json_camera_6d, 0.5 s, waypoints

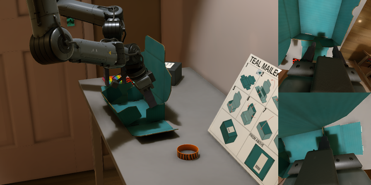R 46 38 1660, 40 80 44, 30 34 -89, 0. L -93 -44 1833, 3 93 35, -94 15 -30, 59. Base. Camera 706, -4 -93 -36
{"right": {"position": [0.046, 0.038, 1.660], "rotation": [0.866, -0.488, 0.109, 0.303, 0.338, -0.891], "gripper": 0.000}, "left": {"position": [-0.093, -0.044, 1.833], "rotation": [0.332, 0.324, -0.886, -0.943, 0.146, -0.300], "gripper": 0.059}, "base": [0.000, 0.000, 0.000]}

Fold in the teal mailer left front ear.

{"right": {"position": [0.050, 0.046, 1.661], "rotation": [0.866, -0.488, 0.108, 0.299, 0.333, -0.894], "gripper": 0.001}, "left": {"position": [-0.076, -0.033, 1.845], "rotation": [0.332, 0.323, -0.887, -0.943, 0.148, -0.299], "gripper": 0.059}, "base": [0.000, 0.000, 0.000]}
